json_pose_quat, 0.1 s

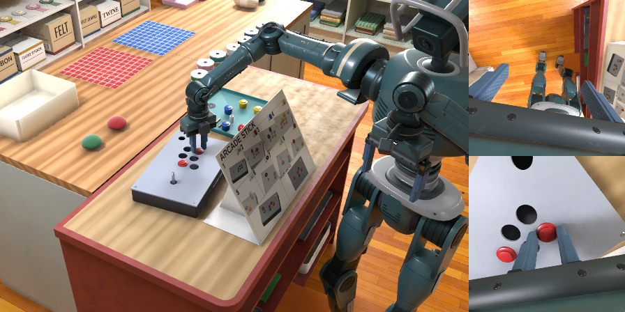R 351 -574 74, 0 -1 -100, -100 6 0, 29. L 389 149 426, 0 0 -100, 0 -100 0, 110. Base. Camera 1182 581 1114, -52 -61 -60, -77 64 2
{"right": {"position": [0.351, -0.574, 0.074], "rotation": [0.000, 0.686, -0.728, 0.003], "gripper": 0.029}, "left": {"position": [0.389, 0.149, 0.426], "rotation": [0.000, 1.000, 0.001, 0.001], "gripper": 0.110}, "base": [0.000, 0.000, 0.000]}

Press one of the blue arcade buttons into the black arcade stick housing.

{"right": {"position": [0.341, -0.579, 0.082], "rotation": [0.001, 0.687, -0.727, 0.003]}}
